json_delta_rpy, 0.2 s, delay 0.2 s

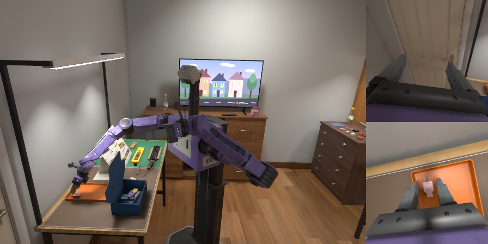R 699 -320 842, 38 -27 -88, -59 -81 0, 43. L 497 325 1385, 98 -19 -7, -20 -93 -30, 94. Base. Camera 790 1010 1687, -52 -79 -32, -84 55 2

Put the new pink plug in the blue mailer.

{"right": {"position": {"x": 0.0, "y": 0.2, "z": -17.7}, "grip": 0.49}}
